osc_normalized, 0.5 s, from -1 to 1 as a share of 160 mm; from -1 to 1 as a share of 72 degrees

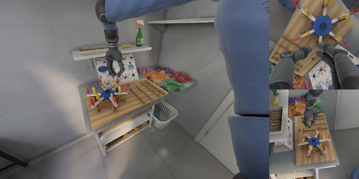R 750 11 231, 2 1 -100, 55 84 2, 14, tips 0 -18 177, 15 18 178, -15 17 178. Base. Head -10 35. Camera 142 -18 516, 81 -14 -58, -17 -99 0

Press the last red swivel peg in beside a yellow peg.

[-0.069, 0.012, 0.037, -0.010, 0.005, 0.095, 0.82, 0.000, 0.000, 0.000, 0.000, 0.000, 0.000, 0.000, 0.000, 0.000, 0.000, 0.000, 0.000, 0.000, 0.000]
